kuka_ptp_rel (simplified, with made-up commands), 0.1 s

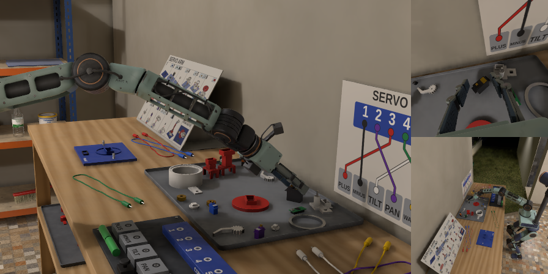R joints 15 69 -17 48 71 31 108, 872 -229 56, 76 5 -65, 8 -100 0, 60. Torso joints 289. Base. Camera 95 -1373 540, 39 88 -25, 91 -40 1

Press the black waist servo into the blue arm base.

; hold
